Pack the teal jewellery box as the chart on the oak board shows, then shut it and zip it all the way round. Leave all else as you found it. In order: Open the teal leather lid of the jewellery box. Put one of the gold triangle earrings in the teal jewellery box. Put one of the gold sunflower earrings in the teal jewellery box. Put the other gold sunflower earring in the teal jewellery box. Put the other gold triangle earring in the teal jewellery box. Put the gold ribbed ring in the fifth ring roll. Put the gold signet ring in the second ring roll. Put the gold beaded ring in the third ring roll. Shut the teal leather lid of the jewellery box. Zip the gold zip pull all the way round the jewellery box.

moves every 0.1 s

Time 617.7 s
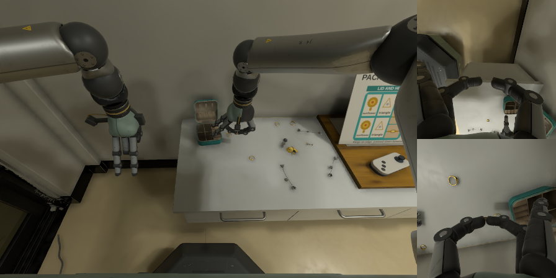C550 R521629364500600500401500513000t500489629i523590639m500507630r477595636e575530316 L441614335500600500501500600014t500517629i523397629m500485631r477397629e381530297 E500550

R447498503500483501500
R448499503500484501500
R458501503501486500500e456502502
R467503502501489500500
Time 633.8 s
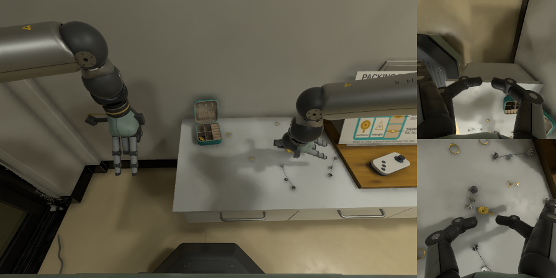C550 R576637352528588538594482471030t500475629i523601631m500523631r477603629e611530298 L441613335500600500501500600014t500517629i523397629m500485631r477397629e381530297 E500550

R503522510e503523504
R503517508e502520503
R501512504e502517502
R501507501e501510501
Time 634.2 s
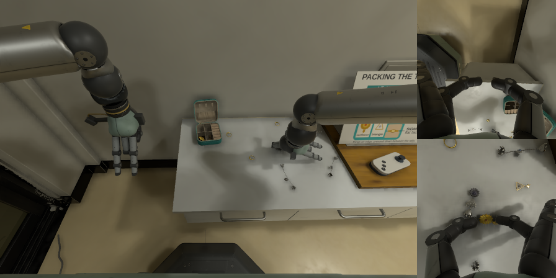C550 R577643355528588539594483471029t500476628i523601631m500523631r477603629e612539299 L441613335500600500501500600014t500517629i523397629m500485631r477397629e381530297 E500550

R500504500e500505501
R501503499e500505501
Re499502501
Rt500498503
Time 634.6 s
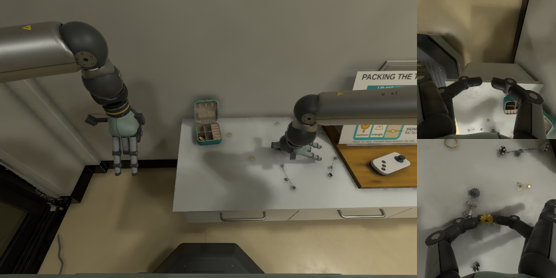C550 R577643355527588539594483471028t500477627i523601631m500523631r477603629e613540299 L441613336500600500501500600014t500517629i523397629m500485631r477397629e381530297 E500550

Rt500497503
R501502499
R501500499t500497504
Rt500501502m500496500
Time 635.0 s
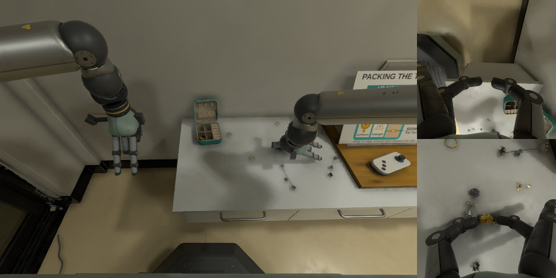C550 R577643355527588539594483471029t500476628i523601631m500523631r477603629e613540299 L441613336500600500501500600014t500517629i523397629m500485631r477397629e381530297 E500550

Rt500504501m500495500
Rm500495500
Rm500495500
Rt500503501m500495500
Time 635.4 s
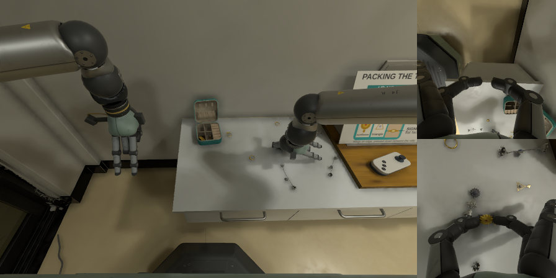C550 R577643355528588539594483471021t500480629i523601631m500518631r477603629e613539299 L441613336500600500501500600014t500517629i523397629m500485631r477397629e381530297 E500550

Rt500498500m500498499
Rt500500499i500499500m500496497r500496503
Rt500501499i500496504m500495497r500494505
Rt500503499i500494505m500494498r500494505
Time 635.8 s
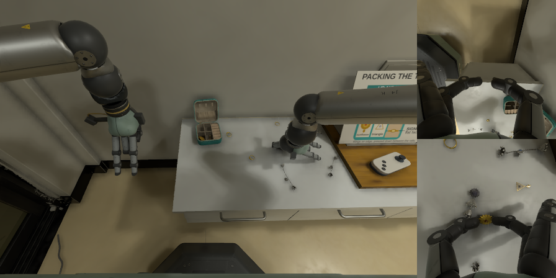C550 R577643355528588539594483471019t500479628i523599633m500516630r477600631e613539299 L441613336500600500501500600014t500517629i523397629m500485631r477397629e381530297 E500550

Ri500495504m500495499r500494505
Ri500495503m500496499r500494505
Ri500496503r500493505
Ri500496503r500493504
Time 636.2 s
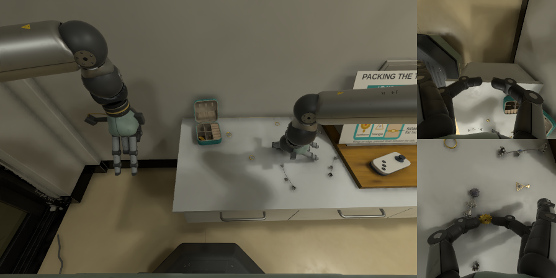C550 R577643355528588539594483471018t500480628i523592637m500516630r477592638e612539299 L441613336500600500501500600014t500517629i523397629m500485631r477397629e381530297 E500550

Ri500495503r500494504
R500499499i500497502r500494504
R500495498r500494503
R499488495i500498501m500497499r500497502
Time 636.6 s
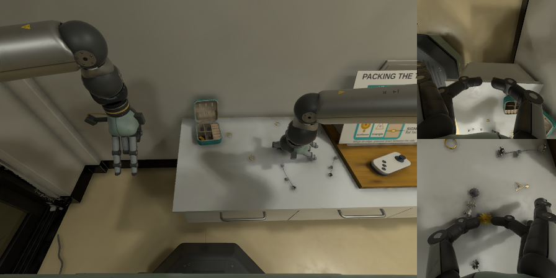C550 R577642355528588539594483471017t500480628i523589640m500515630r477585642e613539299 L441613335500600500501500600014t500517629i523397629m500485631r477397629e381530297 E500550

R498481491i500499500m500498500
R492478492501505502500i500501499r500504498
R478481499502516509500i500501499r500504497
R467486506503526514500i500502499r500504497
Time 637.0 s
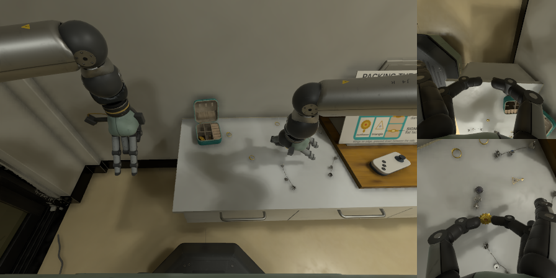C550 R570633353526589537590492456017t500481628i523589640m500515630r477587641e612535299 L441613336500600500501500600014t500517629i523397629m500485631r477397629e381530297 E500550

R462491509504531515500e469488521
R462493511504532515500e468488520
R461493512503532515500t500503499m500496499e468492518
R462496511502532514500e467494517
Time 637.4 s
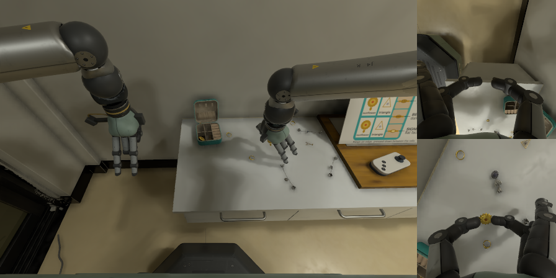C550 R554631357521593529558512420016t500481628i523590639m500515631r477589639e599531307 L441613335500600500501500600014t500517629i523397629m500485631r477397629e381530297 E500550

R462495512502532513500i500499501m500495498r500498501e467497516
R462495512502532513500t500503499i500498501r500496502e469500514
R462496512502532512500m500494498r500495503e468498512
R462496512501532512500e466497511
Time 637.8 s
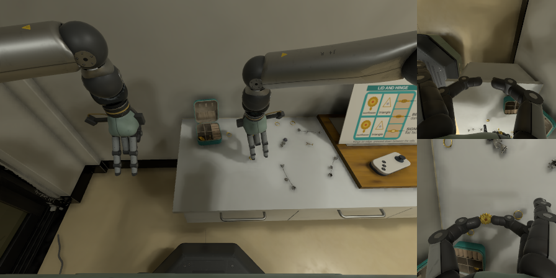C550 R537630363516596522511521403016t500481628i523588640m500515631r477585641e585530313 L441613335500600500501500600014t500517629i523397629m500485631r477397629e381530297 E500550

R463496513501533511500i500497501r500497502e465498510
R463497512500533510500i500496502e467503509
R462497512499533510500e464503508
R463497513499533509500i500497502m500495497r500499501e463505507
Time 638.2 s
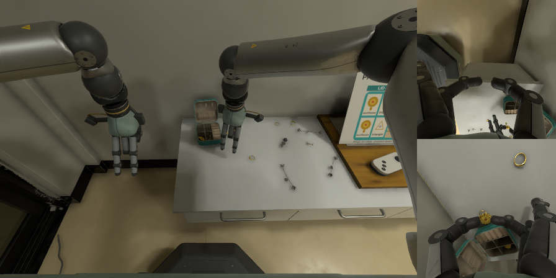C550 R520629368511598514460518410016t500481629i523584642m500515631r477583643e569530317 L441613335500600500501500600014t500517629i523397629m500485631r477397629e381530297 E500550

R463497513499534508500
R463498512499534508500e464513505
R463499512498534507500e459510502
R463498512498534506500e454512500
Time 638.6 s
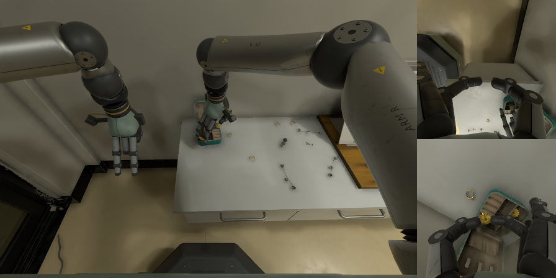C550 R504628374506600507419508442016t500481629i523583643m500514631r477583643e553534319 L441614335500600500501500600014t500517629i523397629m500485631r477397629e381530297 E500550

R463500512497534506500e449515497
R466501512497532505500e446518493
R472502510498526504500e450522490
R480502507499519503500e462519490
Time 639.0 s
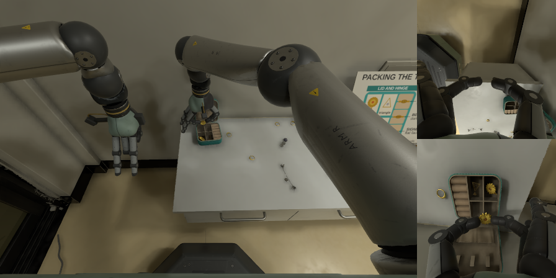C550 R490630378501600500402501482016t500481629i523582643m500514631r477582643e531541317 L441614335500600500501500600014t500517629i523397629m500485631r477397629e381530297 E500550

R491501503500509502500e480510494
Rm500496498r500500499e494504498
Rt500502499i500502498m500497498r500502498e499502499
R501500498500500500500i500505497r500505497e499503499
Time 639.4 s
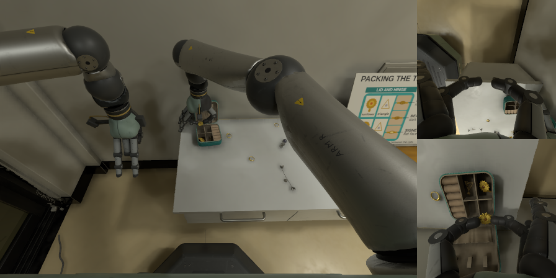C550 R488631379500600500401500487016t500481629i523583643m500515631r477583642e527545316 L441615335500600500501500600014t500517629i523397629m500485631r477397629e381530297 E500550

Ri500506496r500506497e498501498
R501498499i500506497r500506497
hold
R501502498
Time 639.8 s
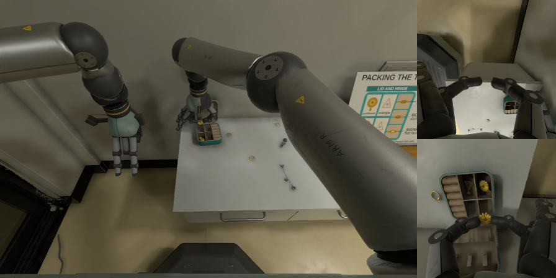C550 R488630379500600500401500487016t500481629i523589639m500515631r477589639e527543316 L441614335500600500501500600014t500517629i523397629m500485631r477397629e381530297 E500550

R502507497
R502510497
R502510498
R501509498
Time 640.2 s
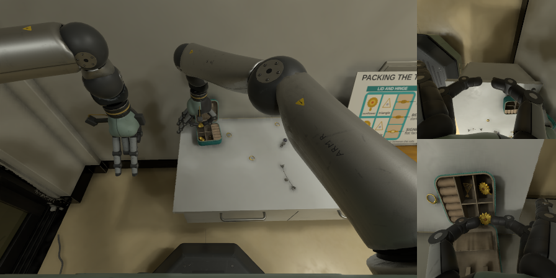C550 R488634379500600500401500487016t500481629i523590639m500515631r477589639e527545316 L441614335500600500501500600014t500517629i523397629m500485631r477397629e381530297 E500550

R501509498
R501507499500500500500m500498499
Rt500501500m500499500
Rt500499500m500501500
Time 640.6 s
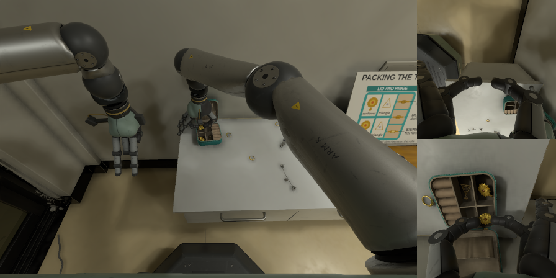C550 R488637379500600500401500487016t500481629i523590639m500515631r477589639e527548316 L441614335500600500501500600014t500517629i523397629m500485631r477397629e381530297 E500550

hold
R501499498t500498500m500502500
Rt500498500m500502500
Rt500494501m500505500
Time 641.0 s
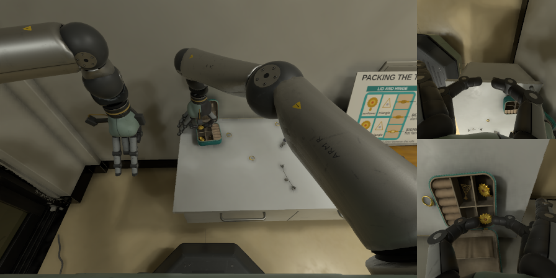C550 R488637379500600500401500487020t500479629i523590639m500517631r477589639e527547316 L441614335500600500501500600014t500517629i523397629m500485631r477397629e381530297 E500550

Rt500496500i500506496m500506500r500506496
Rt500498500i500509493r500509493
Ri500510492m500502500r500510492
Ri500507494r500508494
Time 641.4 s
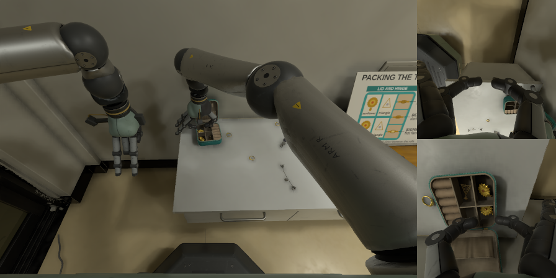C550 R488637379500600500401500487028t500476629i523598633m500522631r477598633e527547316 L441614335500600500501500600014t500517629i523397629m500485631r477397629e381530297 E500550

Ri500505496r500505496
Rr500503498
hold
Ri500501499r500502498
hold
Rr500501499
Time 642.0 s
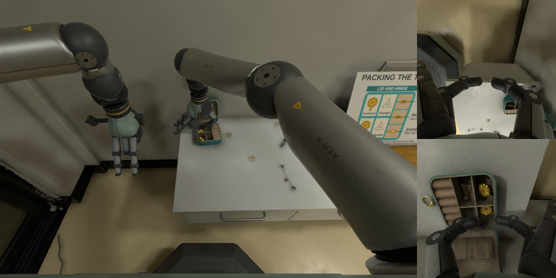C550 R488637379500600500401500487027t500476629i523602629m500522631r477601630e527547316 L441614335500600500501500600014t500517629i523397629m500485631r477397629e381530297 E500550

R501494499r500502498
R501483499
R510476497500498500500t500503500m500497499r500502498
R532481494500492500500t500505500m500494499
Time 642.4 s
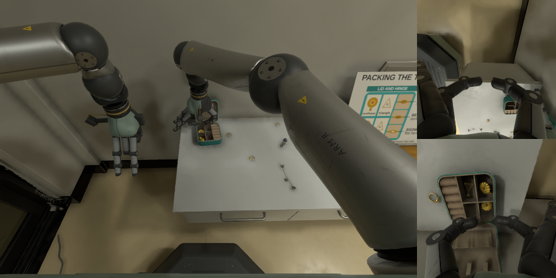C550 R489632379500600500401500486027t500476629i523603629m500521631r477601631e530543317 L441614335500600500501500600014t500517629i523397629m500485631r477397629e381530297 E500550

R550488492500487500500e564474510
R559494490500485500500t500504500
R561497489499485500500t500503500m500498500
R561499490499485500500t500498500r500502498
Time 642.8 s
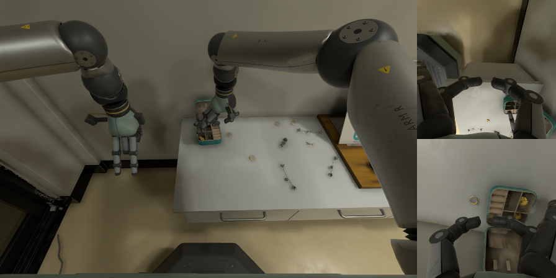C550 R513627375500600501406501465017t500481629i523603629m500516630r477600631e559533319 L441613335500600500501500600014t500517629i523397629m500485631r477397629e381530297 E500550

R562500490499484500500t500500499i500497503m500496499r500501499
R563500490499484500500t500501500i500500501m500499500r500502498e549490489
R562501490500485500500t500501500m500499500e546490486
R561502490500485500500t500504499i500498502m500497499r500501499
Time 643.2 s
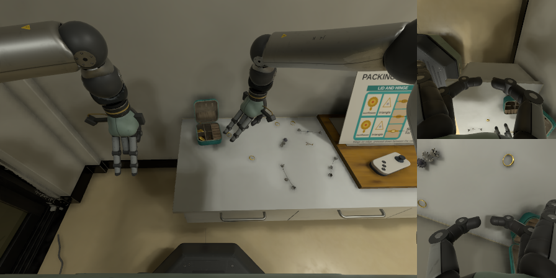C550 R537628372500600500416500447015t500481629i523602630m500514630r477600632e581528314 L441613335500600500501500600014t500517629i523397629m500485631r477397629e381530297 E500550

R562502490499484500500t500502500i500501499m500501501r500504496e542501484
R562502490499484500500r500504496e541504482
R562503490500485500500r500504496e539506481
R561503490500485500500e536510481
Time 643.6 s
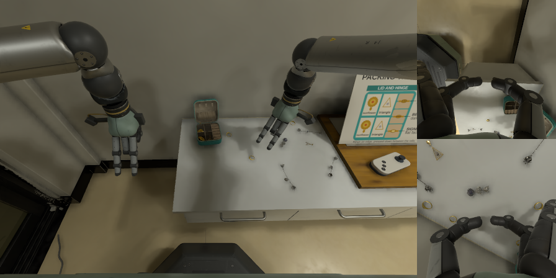C550 R567630367500600500433500426013t500483629i523601631m500514631r477599632e600529306 L441614335500600500501500600014t500517629i523397629m500485631r477397629e381530297 E500550

R561503491500484500500
R561504491500484499500
R558504491500485499500e524509482
R550505491500487500500
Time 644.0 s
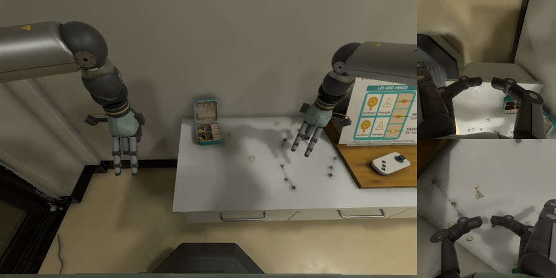C550 R594631363500600500452500412013t500483629i523601631m500514631r477599632e614532296 L441613335500600500501500600014t500517629i523397629m500485631r477397629e381530297 E500550

R537506493500491500500
R518503497500495499500
R505500499
hold
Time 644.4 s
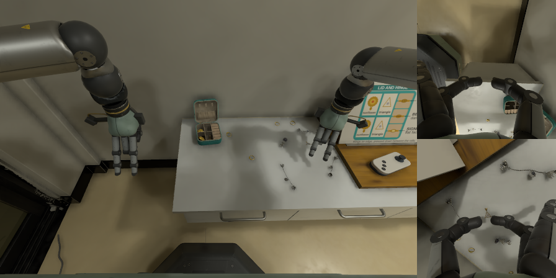C550 R604633362500600500460500408013t500483629i523601631m500514631r477599632e617534293 L441613335500600500501500600014t500517629i523397629m500485631r477397629e381530297 E500550

hold
hold
hold
R498499500
hold
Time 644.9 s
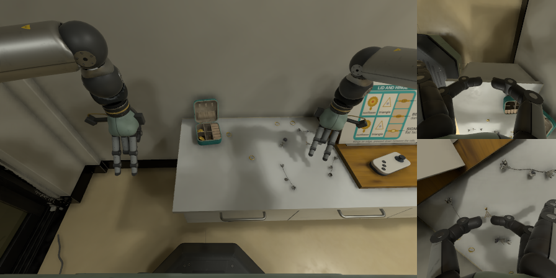C550 R603633362500600500460500408013t500483629i523601631m500514631r477599632e617534294 L441613335500600500501500600014t500517629i523397629m500485631r477397629e381530297 E500550

hold
R499501500500499500500
R498510500500493500500
R497520501500489500500e498515506
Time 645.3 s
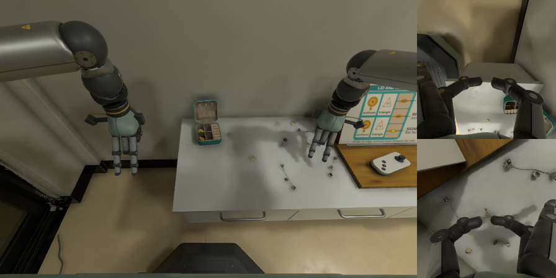C550 R603636362500600500466500406013t500483629i523601631m500515631r477599632e616534294 L441613335500600500501500600014t500517629i523397629m500485631r477397629e381530297 E500550

R498522500500492500500e499520506
R500520499e500518504
R500515499e501515502
R500510500
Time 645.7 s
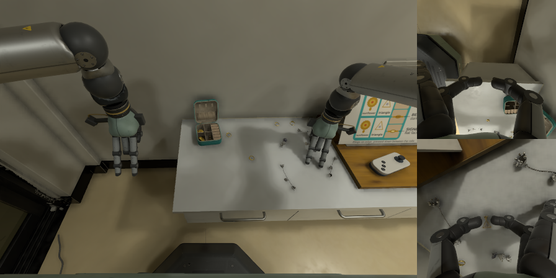C550 R602645362500600500471500404013t500484629i523601631m500514630r477599632e617543296 L441614335500600500501500600014t500517629i523397629m500485631r477397629e381530297 E500550

R500505500r500502498
Rr500502498
R500503499t500499501r500503498
Rm500501501r500503497
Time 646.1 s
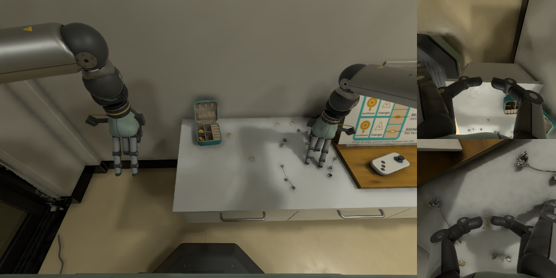C550 R602645363500600500471500404013t500484628i523601630m500515630r477600631e617543296 L441614336500600500501500600014t500517629i523397629m500485631r477397629e381530297 E500550

Rr500503497
R500501499t500499502r500503497
R500500499t500500501m500499501r500501499
Rt500504501m500496501
R500500499
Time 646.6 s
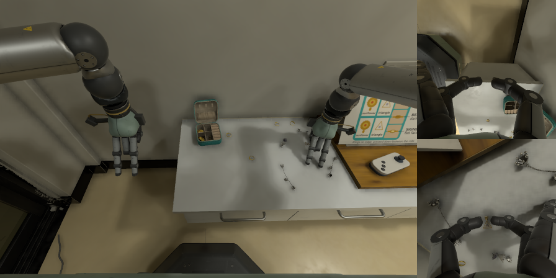C550 R602645363500600500471500404013t500484628i523601630m500515630r477603628e617543296 L441614335500600500501500600014t500517629i523397629m500485631r477397629e381530297 E500550

Rt500504501m500496501
Rt500504500m500495500
hold
Rt500503500m500495500
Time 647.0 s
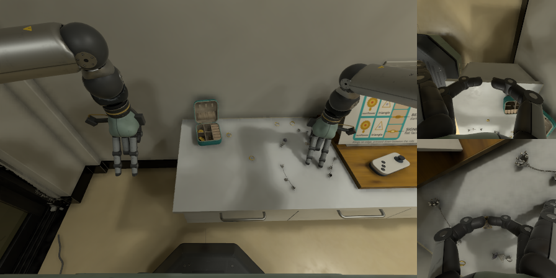C550 R602645363500600500471500404003t500489629i523601630m500509630r477603629e617543296 L441614335500600500501500600014t500517629i523397629m500485631r477397629e381530297 E500550

Rt500499500m500499500
Rt500500499i500499500m500497498r500496503
Ri500498502r500495505
Rt500502500i500497503m500497499r500494505
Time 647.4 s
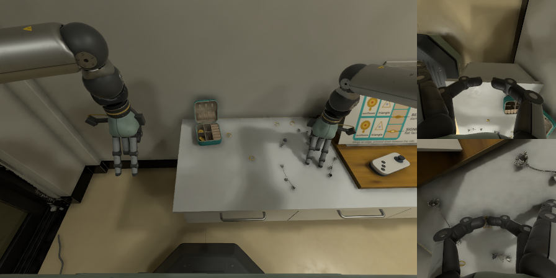C550 R602645362500600500471500404002t500488628i523600632m500508630r477601631e617543296 L441614335500600500501500600014t500517629i523397629m500485631r477397629e381530297 E500550

Ri500497502r500494505
Rt500502500i500497503r500496503
hold
R500501500501500500500i500495504
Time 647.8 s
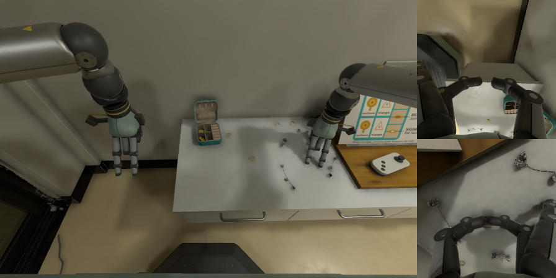C550 R602645362500600499471499404002t500489629i523598633m500508631r477598633e616543296 L441614335500600500501500600014t500517629i523397629m500485631r477397629e381530297 E500550

R500500500
R500496500i500497503
R500491500
R500483500
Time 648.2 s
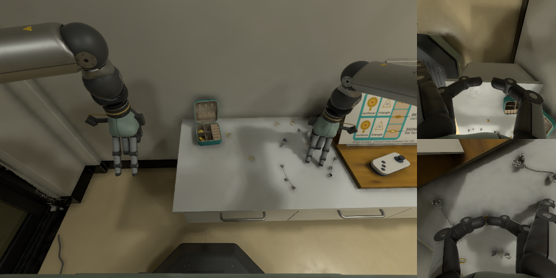C550 R602642362500600500471499404002t500489629i523595636m500508630r477593637e617542295 L441614335500600500501500600014t500517629i523397629m500485631r477397629e381530297 E500550

R496478500501501500500
R479479503500506500500
R461483506500512500500
R451488507500515499500
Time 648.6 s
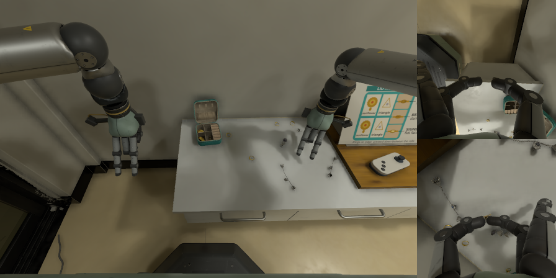C550 R591634364500600500459500409001t500489629i523593637m500508630r477593637e615539297 L441614335500600500501500600014t500517629i523397629m500485631r477397629e381530297 E500550

R450491506500516499500
R449493507500516500500e473495520
R449493507500516501500e469489520
R448493508500516500500
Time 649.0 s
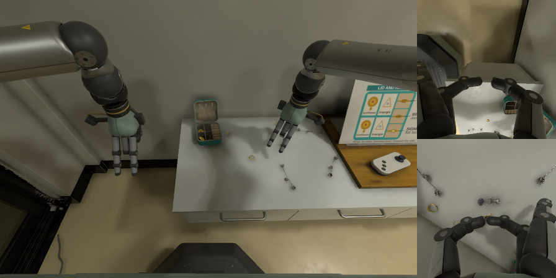C550 R569631367500600500439500421001t500489629i523593637m500508630r477593637e604536305 L441613335500600500501500600014t500517629i523397629m500485631r477397629e381530297 E500550

R449494507500515500500
R449496507500515500500e465497518
R450496507500516500500e462495517
R449495508500516500500e460499516
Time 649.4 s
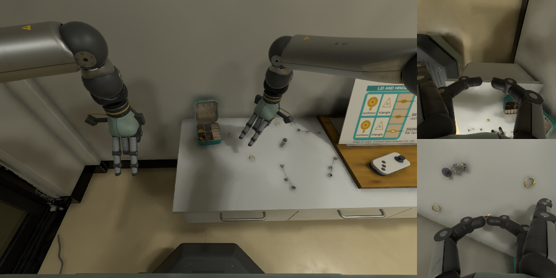C550 R546630371500600500422500438001t500489629i523593637m500508630r477593637e589535313 L441614335500600500501500600014t500517629i523397629m500485631r477397629e381530297 E500550

R449496507500516501500e458498514
R449497507501515501500e457499512
R449496508501515500500
R448497507500516500500e450504509
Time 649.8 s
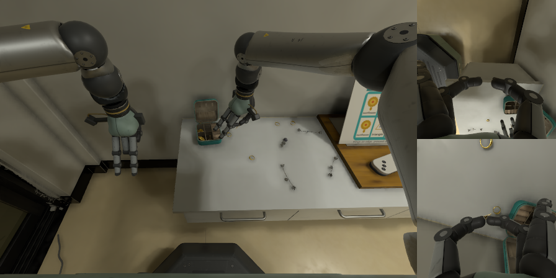C550 R524628374500600500409500458001t500489629i523593637m500507630r477593637e571534318 L441613335500600500501500600014t500517629i523397629m500485631r477397629e381530297 E500550

R449498507500516500500e446504506
R449498508501515500500e445507503
R451499507501515500500
R458501505501513501500
